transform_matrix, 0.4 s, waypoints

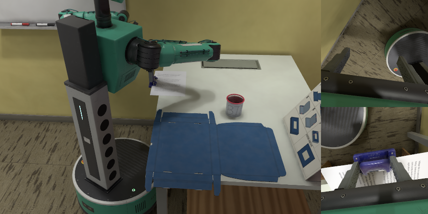R 373 -23 39, 0 1 -100, 86 51 1, 64. L 480 270 129, -1 0 -100, -50 -87 0, 100. Base. Camera -950 -1055 1030, 65 48 -59, 58 -82 -2
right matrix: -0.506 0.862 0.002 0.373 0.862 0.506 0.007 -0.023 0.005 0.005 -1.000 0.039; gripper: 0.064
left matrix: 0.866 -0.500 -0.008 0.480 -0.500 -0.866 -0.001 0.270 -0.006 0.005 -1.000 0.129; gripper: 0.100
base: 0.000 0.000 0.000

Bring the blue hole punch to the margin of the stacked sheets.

right matrix: -0.506 0.863 0.008 0.378 0.863 0.506 0.001 -0.031 -0.003 0.008 -1.000 0.044; gripper: 0.040
left matrix: 0.866 -0.500 -0.008 0.480 -0.500 -0.866 0.000 0.270 -0.007 0.004 -1.000 0.129
